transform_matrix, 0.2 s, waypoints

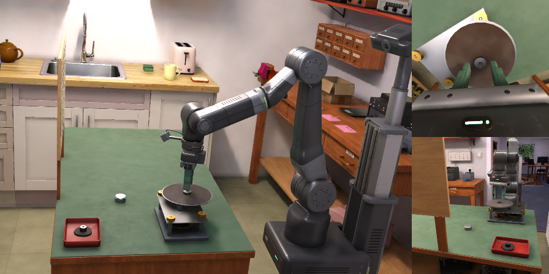R 486 5 124, 0 0 -100, -29 -96 0, 40. Base. Camera 733 1509 798, -18 -93 -32, -98 15 10
matrix: 0.958 -0.285 0.004 0.486 -0.285 -0.958 0.000 0.005 0.004 -0.001 -1.000 0.124; gripper: 0.040
base: 0.000 0.000 0.000

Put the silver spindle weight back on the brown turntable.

matrix: 0.958 -0.286 0.002 0.503 -0.286 -0.958 0.000 -0.005 0.002 0.000 -1.000 0.136; gripper: 0.055
